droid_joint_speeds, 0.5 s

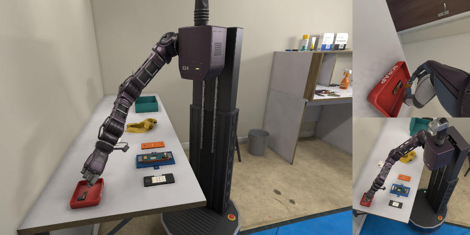R joints 44 20 -67 64 11 -35 3, 617 -80 814, 44 -37 -82, 64 77 0, 11, tips 15 22 91, 15 54 93, 6 38 53, -8 36 47, -19 35 43. Torso joints 755. Base. Camera 858 509 1257, -73 -59 -34, -63 78 -1

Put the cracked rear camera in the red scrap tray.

[0.01, -0.04, -0.01, -0.12, 0.01, 0.07, -0.02, 1.00, 0.000, 0.000, 0.000, 0.000, 0.000, 0.000, 0.000, 0.000, 0.000, 0.000, 0.000, 0.000, 0.000, 0.000, 0.000, 0.000, 0.000, 0.000, 0.000]
